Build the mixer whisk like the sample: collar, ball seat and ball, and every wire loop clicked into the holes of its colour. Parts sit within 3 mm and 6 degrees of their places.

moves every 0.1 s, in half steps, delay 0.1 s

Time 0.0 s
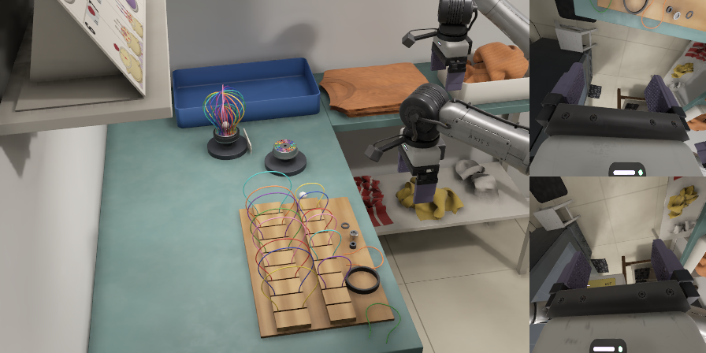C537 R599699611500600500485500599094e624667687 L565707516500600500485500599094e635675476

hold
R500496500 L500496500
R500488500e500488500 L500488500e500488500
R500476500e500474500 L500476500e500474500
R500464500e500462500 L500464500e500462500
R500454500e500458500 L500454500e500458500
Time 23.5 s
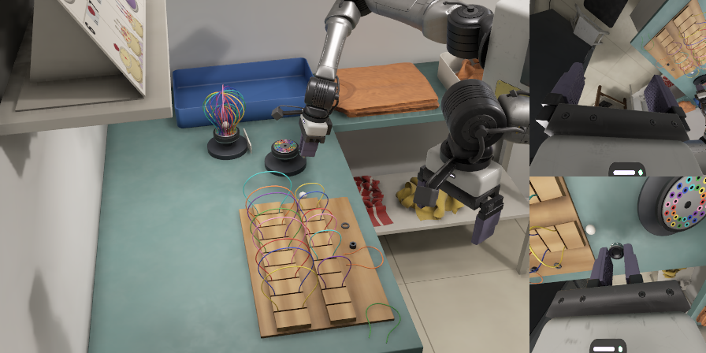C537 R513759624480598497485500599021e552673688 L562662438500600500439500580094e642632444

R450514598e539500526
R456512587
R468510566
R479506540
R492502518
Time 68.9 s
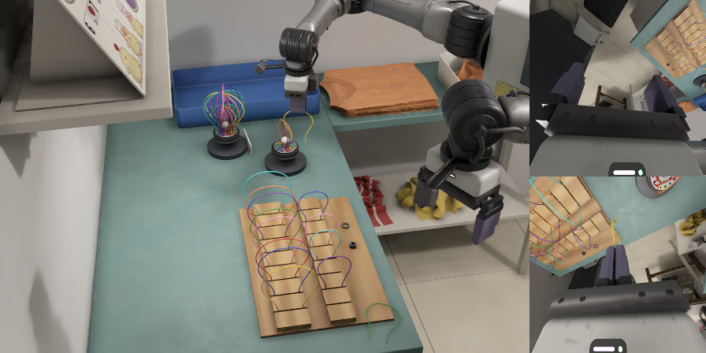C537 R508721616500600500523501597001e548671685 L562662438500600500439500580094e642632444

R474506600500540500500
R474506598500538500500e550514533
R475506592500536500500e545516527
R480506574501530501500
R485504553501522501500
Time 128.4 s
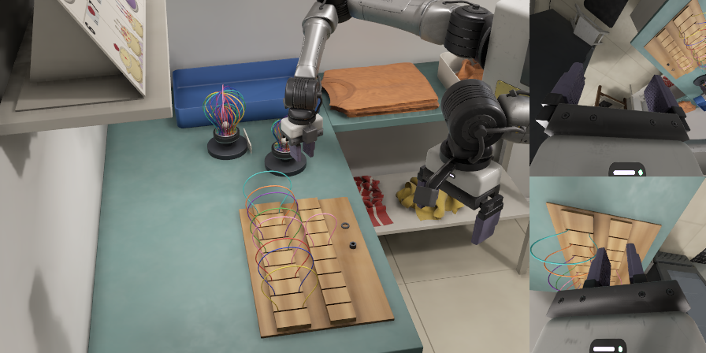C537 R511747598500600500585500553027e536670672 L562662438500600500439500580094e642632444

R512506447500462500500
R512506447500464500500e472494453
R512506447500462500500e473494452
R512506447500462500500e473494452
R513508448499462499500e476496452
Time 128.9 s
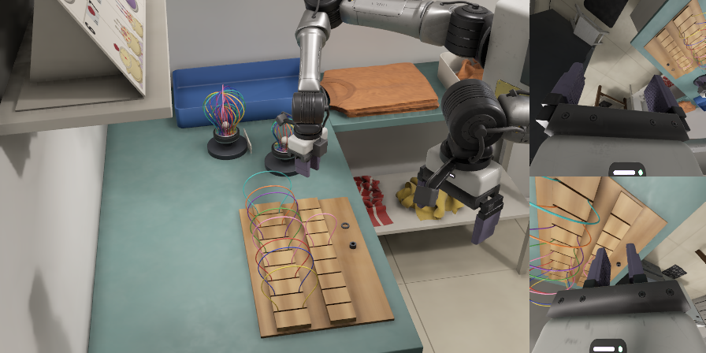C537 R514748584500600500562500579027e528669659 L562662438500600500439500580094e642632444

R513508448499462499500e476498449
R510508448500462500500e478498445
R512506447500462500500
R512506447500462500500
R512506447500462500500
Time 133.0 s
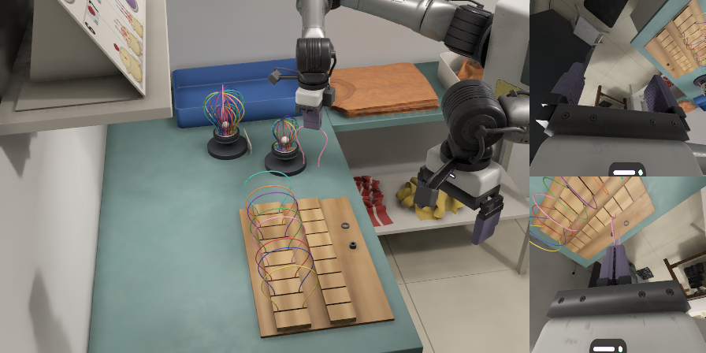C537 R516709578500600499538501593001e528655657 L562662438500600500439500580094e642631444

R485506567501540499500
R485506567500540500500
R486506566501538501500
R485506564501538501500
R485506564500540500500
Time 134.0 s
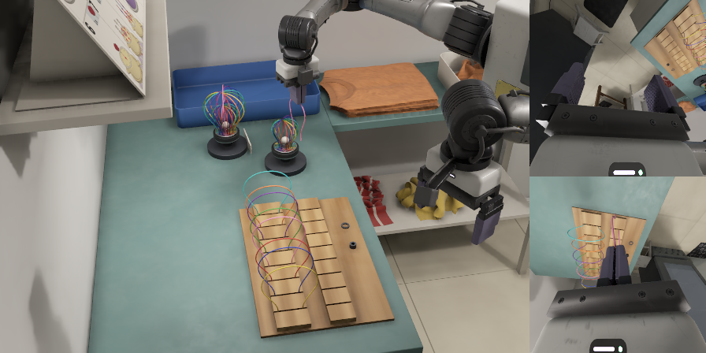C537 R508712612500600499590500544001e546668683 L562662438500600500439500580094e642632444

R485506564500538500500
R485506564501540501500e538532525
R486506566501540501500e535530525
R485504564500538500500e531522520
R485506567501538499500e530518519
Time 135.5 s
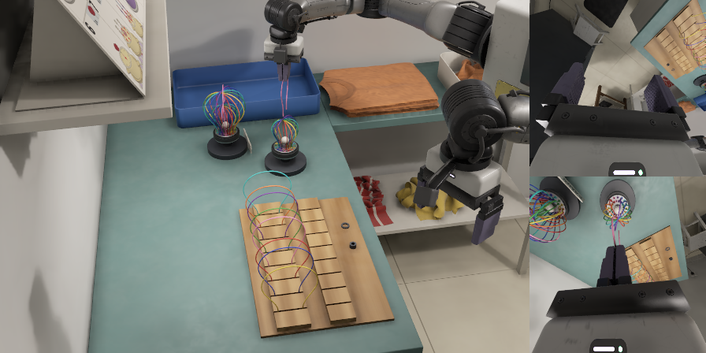C537 R500715646499600500597501475001e565681696 L562662438500600500439500580094e642632444

R501582499
R500594500e504508502
R500592500
R500576500
R500554500e493486498
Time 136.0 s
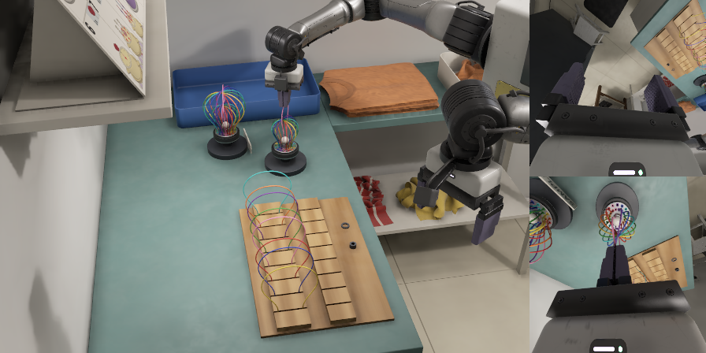C537 R501737646500600500597500476001e565681696 L562662438500600500439500580094e642632444

R500534500e493484498
R500524500e492486497
R501522499
R501520499
R503518500
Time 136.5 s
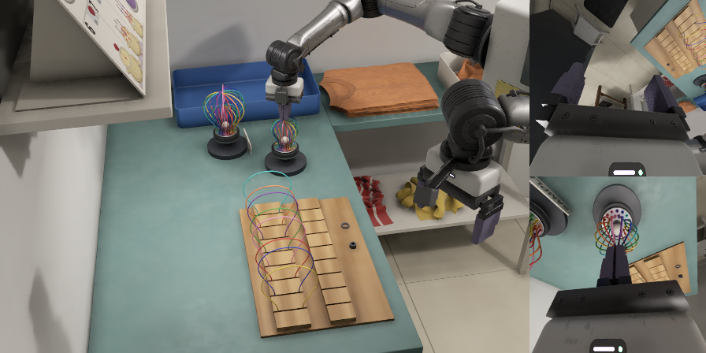C537 R500745646499600500597501476001e563678695 L562662438500600500439500580094e642632444

R506518500
hold
R506508500
R503502500
R501496501
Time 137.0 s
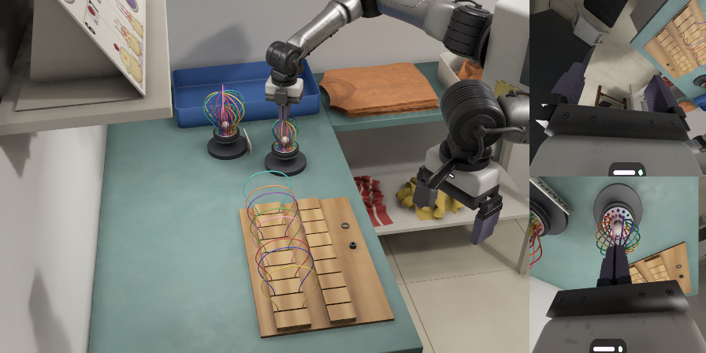C537 R500745646499600500597501476001e562678695 L562662438500600500439500580094e642632444

R500490503
R499490501
hold
hold
hold
R500502500
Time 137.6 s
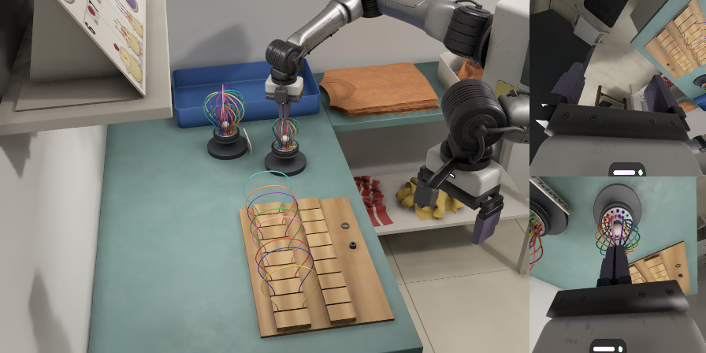C537 R500744646500600500597500476001e563678695 L562662438500600500439500580094e642632444

R500506500500500500512
hold
hold
hold
R500498500
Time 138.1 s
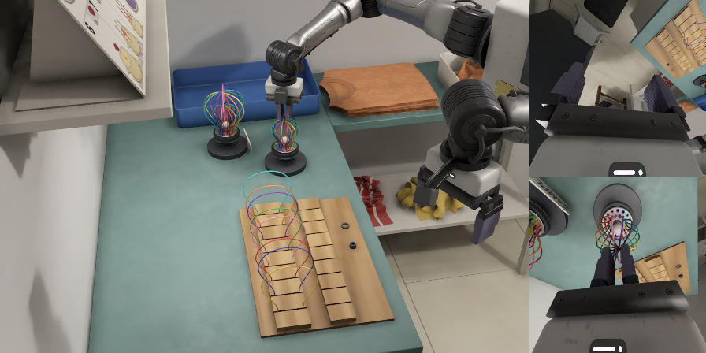C537 R500745646500600500597500476013e562678695 L562662438500600500439500580094e642632444

R499486496500498500500
R499476487500494500520
R500480470500486500500
R500490452501478499500
R498498435500470500500
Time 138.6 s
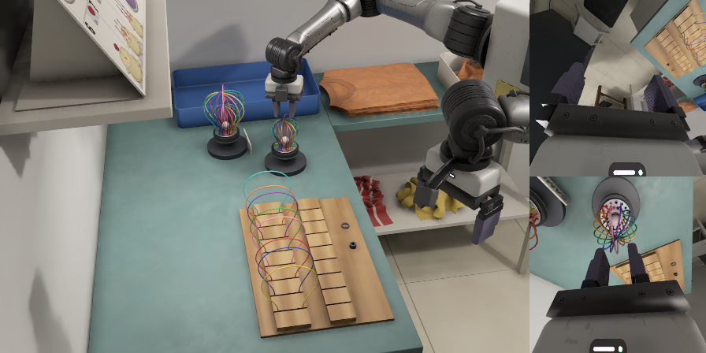C537 R500741642500600500598500482033e561677694 L562662438500600500439500580094e642632444

R498500422500464500500
R500500415500460500500
R498498413499460499500
R498500413499460499500
R497500415500460500500
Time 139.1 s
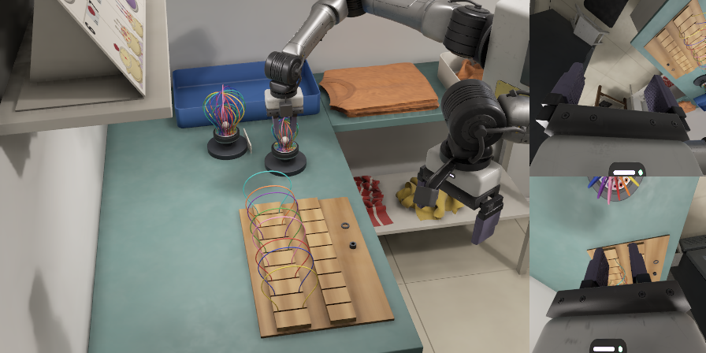C537 R500741621500600500599500516033e548672685 L562662438500600500439500580094e642632444

R500500415500460500500
R500498415500460500500
R498498413500460500500
R497500415500460500500e452480430
R498500416500462500500e455480428
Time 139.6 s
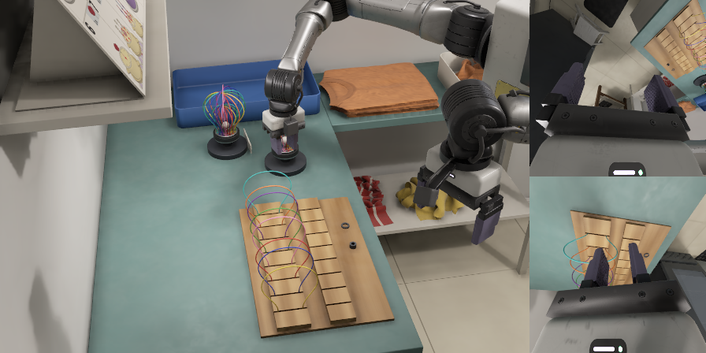C537 R500741598500600501586500550033e534668669 L562662438500600500439500580094e642632444

R498500416497462500500e459484427
R500500415499460499500
R498500413500460500500
R498500413500460500500
R498500416499460501500
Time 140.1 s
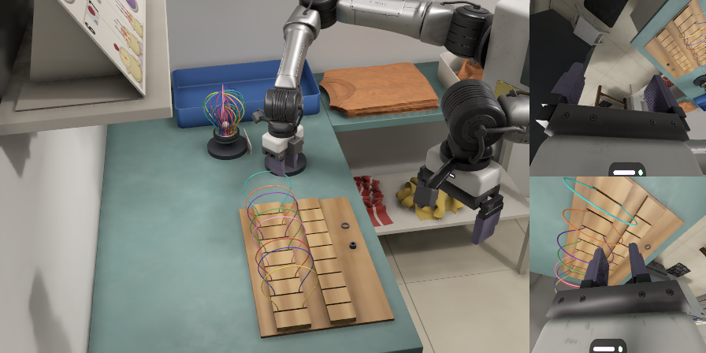C537 R499741576500600501563499577033e523664650 L562662438500600500439500580094e642632444

R498500416499462501500
R500500415500462500500
R498498413500460500500
R498500413500460500500
R498500416500460500500e491502417
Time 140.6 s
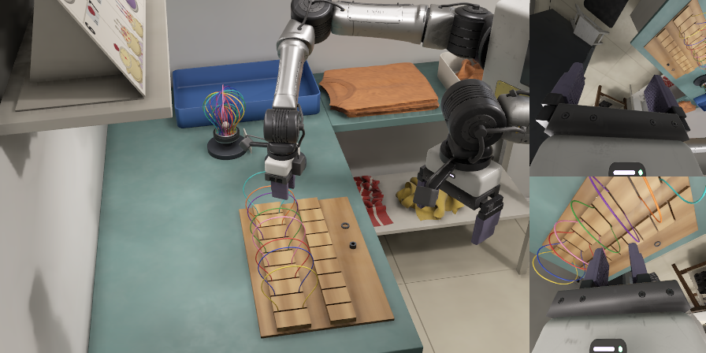C537 R499741554500600500532500595033e518664629 L562662438500600500439500580094e642632444

R500500415500460500500e495500416
R498498413499460501500
R498500416499462501500
R499500426500466500500
R499504439500472500500
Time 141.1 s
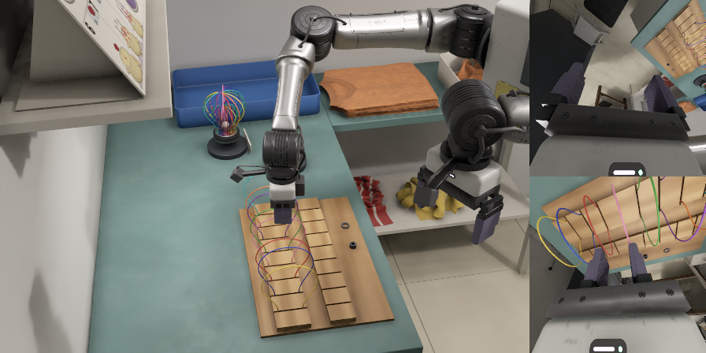C537 R498741532500600500497500600033e517665608 L562662438500600500439500580094e642632444

R500518460500480500500
R499532477499490501500
R499546493500496500500
R500546497
R500532500
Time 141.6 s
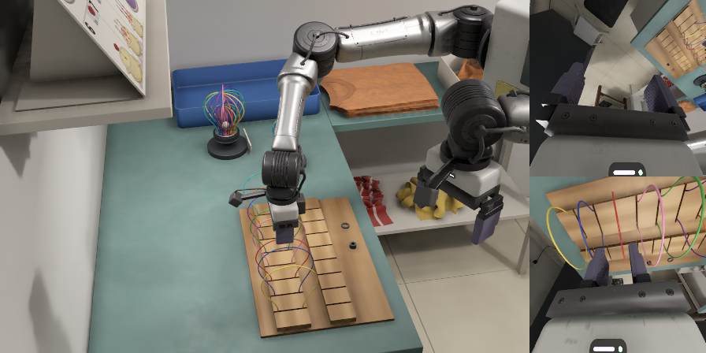C537 R498748524500600501484500599033e518671597 L562662438500600500439500580094e642632444

R500512500499500501500
hold
hold
R499500499500500500480
R499500499500500500467
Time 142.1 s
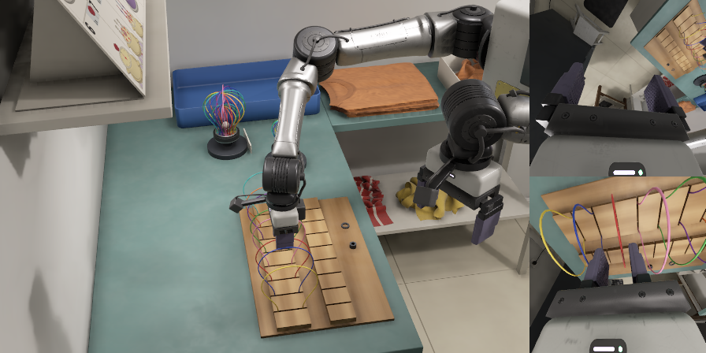C537 R498751524500600500484500599033e518673597 L562662438500600500439500580094e642632444

hold
hold
hold
hold
hold
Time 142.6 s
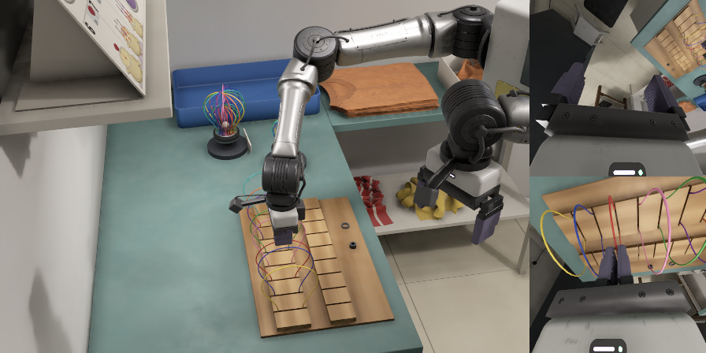C537 R498751524500600500484500599002e518673597 L562662438500600500439500580094e642632444

R500496500
R500476500
R500450500
R497420500e498454513
R499402501e499442514
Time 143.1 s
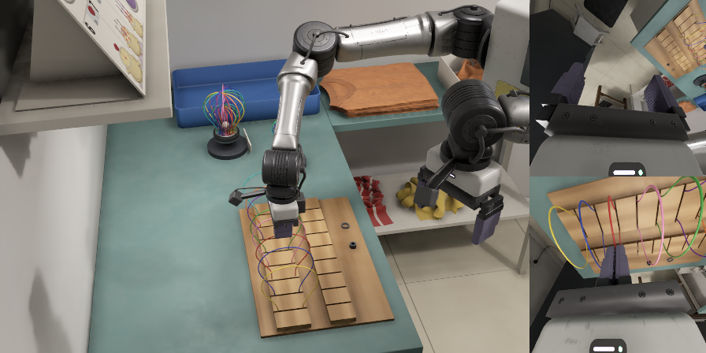C537 R498744524500600500484500599001e518670598 L562662438500600500439500580094e642632444

R500392506500502500500e500438518
R501392513501504499500
R501394526500508500500
R500402540500514500500
R501416558500518500500
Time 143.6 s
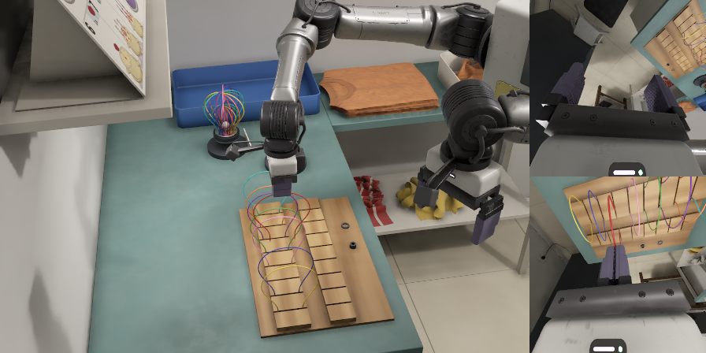C537 R498716528499600500489500599001e518655604 L562662438500600500439500580094e642632444

R501430574501524499500
R502448589501530499500
R502466602500534500500e511482597
R503486609500534500500e516492606
R502498611500536497500
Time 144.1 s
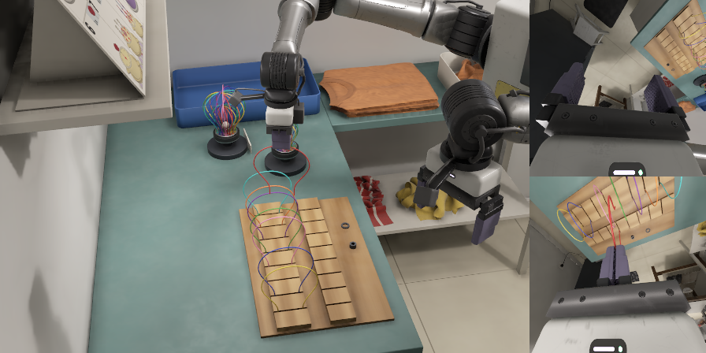C537 R498702550499600500514500599001e520648625 L562662438500600500439500580094e642632444

R502506611500536497500
R502508611500536500500
R502508611500536500500
R502508611501536499500
R503510609501536499500
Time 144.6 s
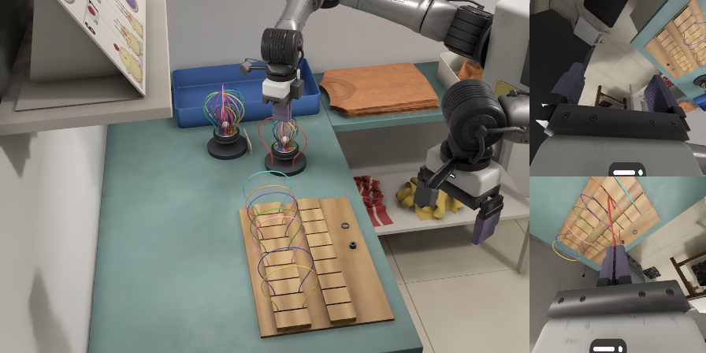C537 R499703578500600499545501590001e526652653 L562662438500600500439500580094e642632444

R503510609501536499500
R502510611500536500500
R502508611500536500500
R503508609501536501500
R503508609501536499500
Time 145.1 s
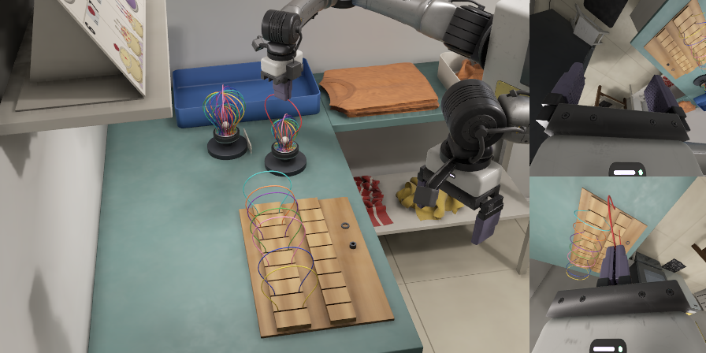C537 R499706607500600499571500570001e540663676 L562662438500600500439500580094e642632444

R502508608501536499500
R500508609501536499500
R502508608501534501500e563554543
R502508602501532501500
R502506581500526500500
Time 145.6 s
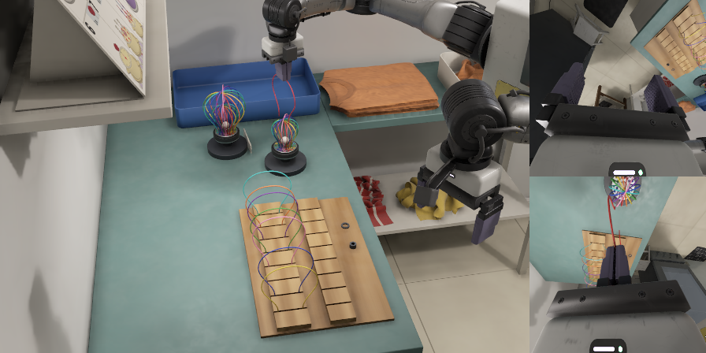C537 R500707636500600500590500544001e556675691 L562662438500600500440500580094e642632444

R501506558501520499500
R500502530
hold
R500498500500500500500
hold
R500504500
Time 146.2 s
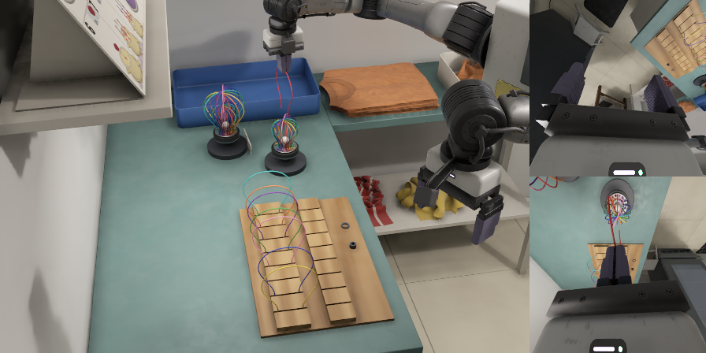C537 R500708646500600500594500534001e563681695 L562662438500600500439500580094e642632444

R500522500
R500544500
R500566500
R500582500e508510503
R500586500e508510503
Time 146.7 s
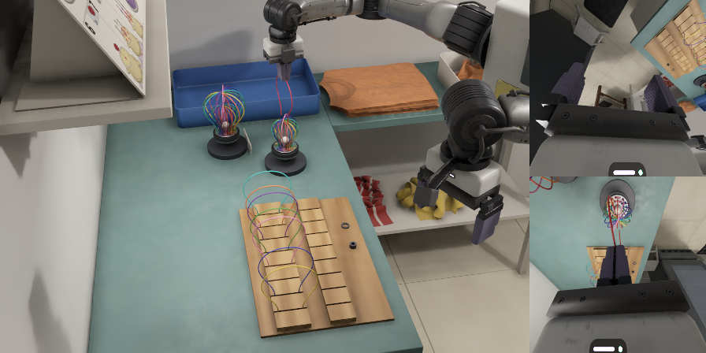C537 R500717646500600500594500533001e564681695 L562662438500600500439500580094e642632444

R500582500e504506502
R501564501
R500546500
R500530500e497490500
R500522500e499486501
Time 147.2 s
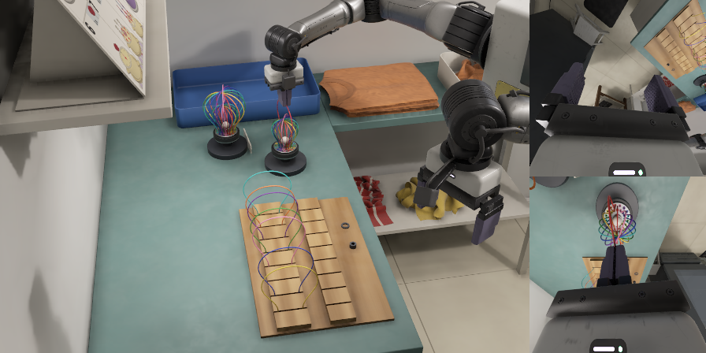C537 R500735646500600500594500533001e565682696 L562662438500600500439500580094e642632444

R500518500
R501518499
R501518499
R504518499
R506520500
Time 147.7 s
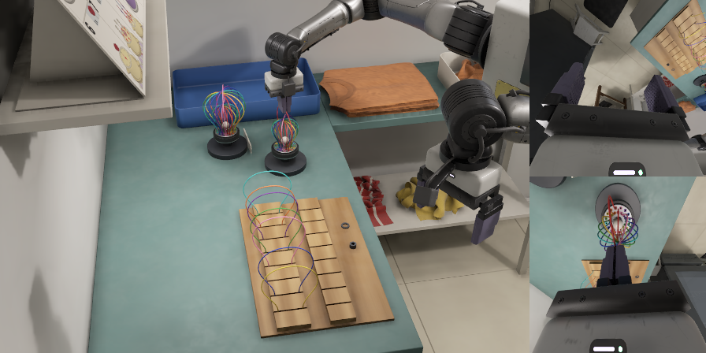C537 R500739646500600500594500534001e564680695 L562662438500600500439500580094e642632444

hold
R504510502e497490500
R504502502
R501496501
R500492500
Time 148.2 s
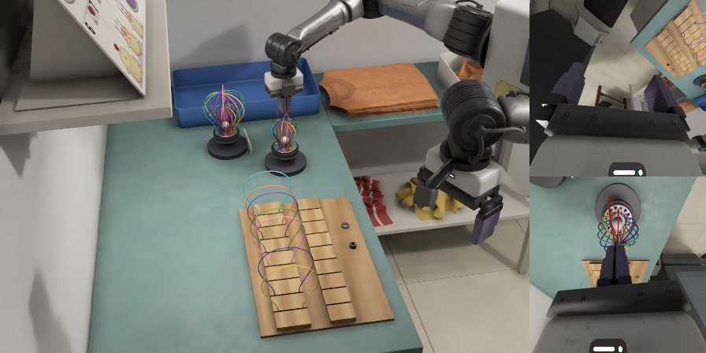C537 R500740646500600500594500533001e564679695 L562662438500600500439500580094e642632444

hold
R499494501
R499496501
hold
hold
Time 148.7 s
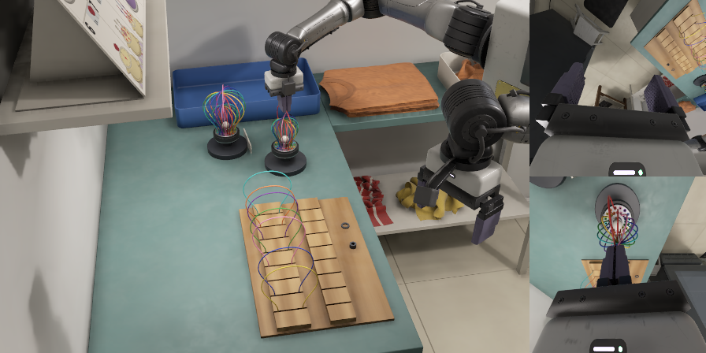C537 R500739646500600500594500533001e564679695 L562662438500600500439500580094e642632444

R500502500
R500506500500500500512
hold
hold
R500500500
hold
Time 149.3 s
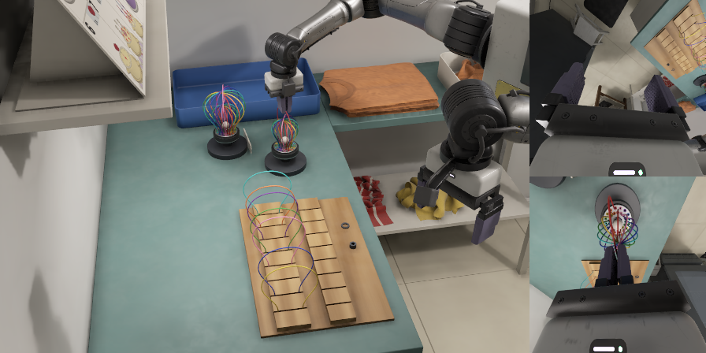C537 R500739646500600500594500533009e564679695 L562662438500600500439500580094e642632444

hold
R500498500
R499486499500498500500
R498474494500496500520
R498474483500492500500
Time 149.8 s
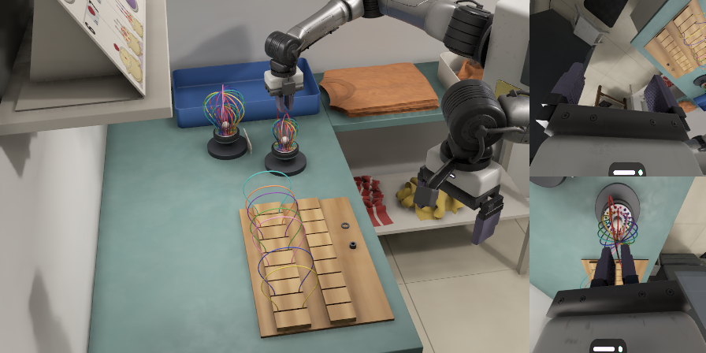C537 R500738646500600500594500534013e564679695 L562662438500600500439500580094e642632444

R496484469500484500500
R494490451500474500500
R491490439500468500500
R490488431500464500500
R492486430500464500500
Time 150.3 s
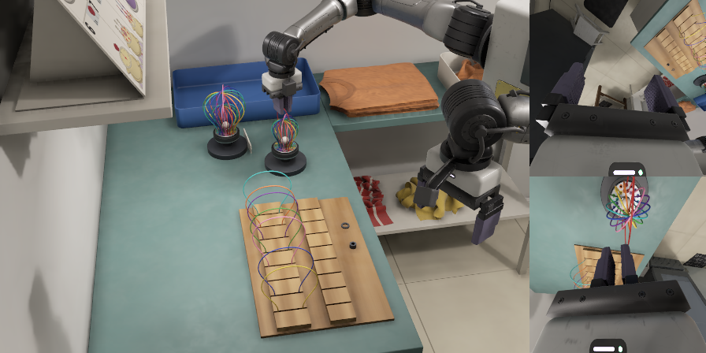C537 R499734635500600500585500552017e558676692 L562662438500600500439500580094e642632444

R492486430500464500500
R492488430500464500500
R490488431500462500500
R490488431500462500500
R490486431500464500500
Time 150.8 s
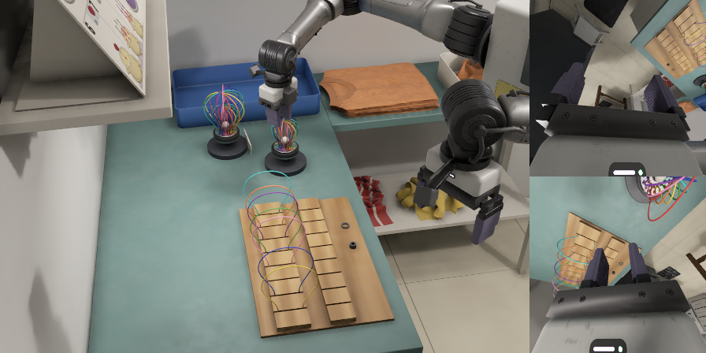C537 R496730616500600501563500578033e545670682 L562662438500600500439500580094e642632444

R492488430500464500500
R492488430497462500500e461474449
R492488430497462500500
R490486431500464500500
R492488430500464500500
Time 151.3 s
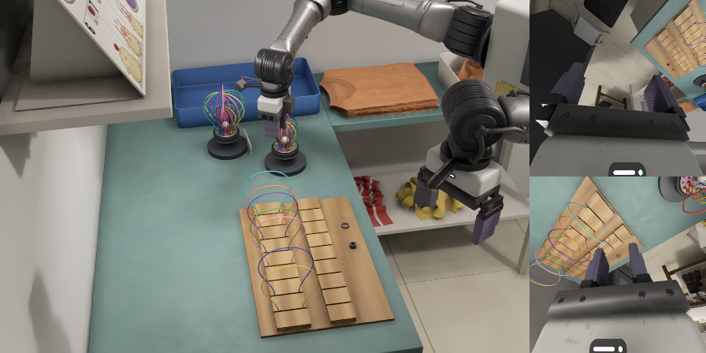C537 R494727598500600500533500594033e534664669 L562662438500600500439500580094e642632444

R492488430500464500500
R490494431500464500500
R491504433500464500500
R492520437500466500500
R493542447500472500500
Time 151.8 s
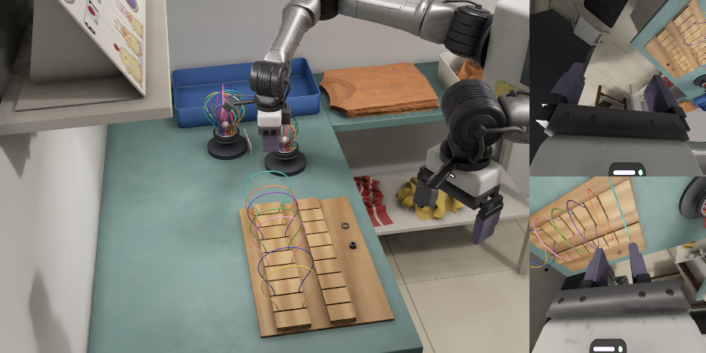C537 R492726580500600500501500600033e526660654 L562662438500600500439500580094e642632444

R494560457500478500500
R498580470499484501500e483522456
R498590480499488501500e487526464
R499580490
R500558497
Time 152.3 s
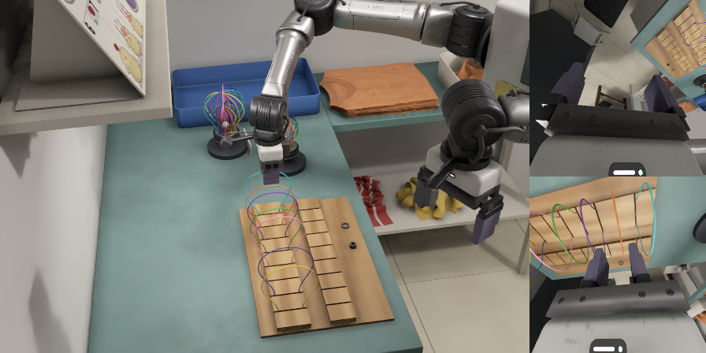C537 R491745571500600500485500599033e520664641 L562662438500600500439500580094e642632444

R499528501
R499510501
hold
hold
R501500501500500500467
hold
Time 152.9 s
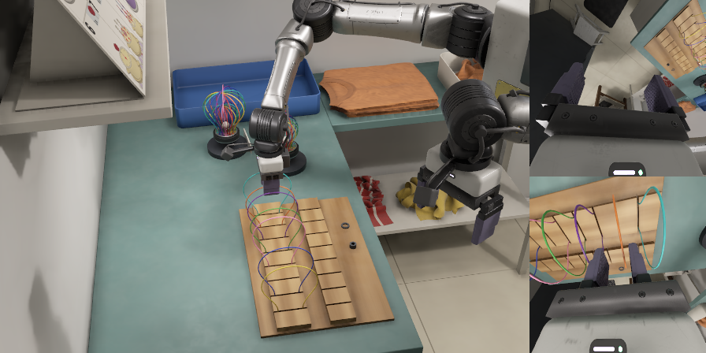C537 R490750571500600500485500599033e519668639 L562662438500600500439500580094e642632444

hold
hold
hold
hold
hold
